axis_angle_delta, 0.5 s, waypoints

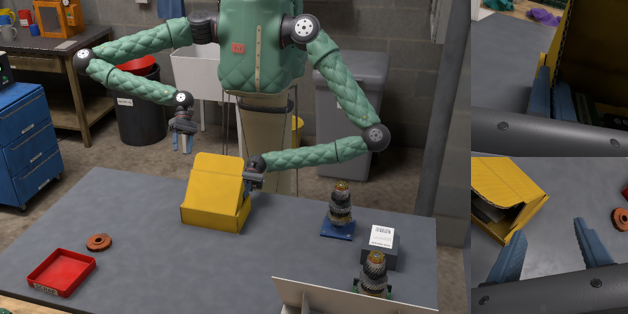R 613 -140 1074, 70 22 -68, 66 -57 49, 54. L 654 122 927, 100 2 -8, 2 -100 2, 2. Base. Camera 2141 638 2032, -81 -29 -51, -32 95 -4

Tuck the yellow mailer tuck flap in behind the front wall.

right position: 1.9 3.3 3.9; rotation: -0.70 0.46 0.54 21.6
left position: 0.0 0.0 0.0; gripper: 0.0
base: 0.0 0.0 0.0
